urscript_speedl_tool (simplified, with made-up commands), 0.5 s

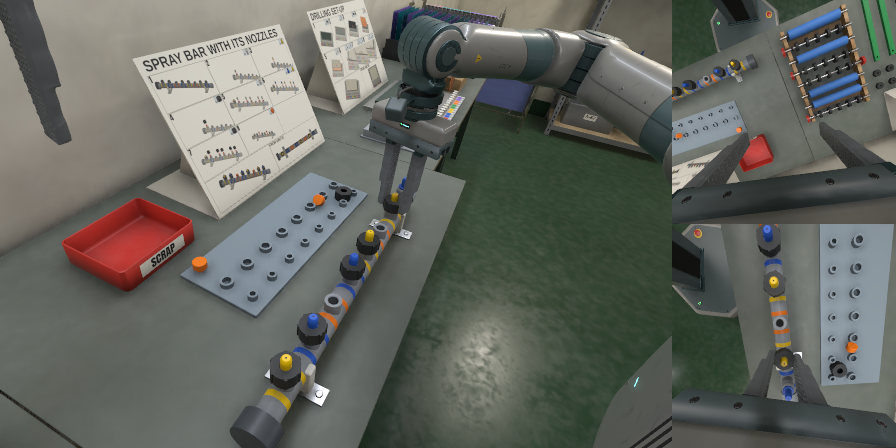R 145 382 569, 0 100 0, -76 0 65, 33. L -257 151 239, 0 100 0, -63 0 -78, 128. Base. Camera 470, 6 61 79, 99 -10 0

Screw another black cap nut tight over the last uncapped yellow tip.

right: speedl(in_tool([-0.001, -0.001, 0.001, 0.00, 0.01, 2.08]), a=5)
right: rq_move(255)
left: speedl(in_tool([0.000, 0.000, 0.000, 0.00, 0.00, 0.00]), a=5)
left: rq_move(0)
set_base([0.000, 0.000, 0.000])
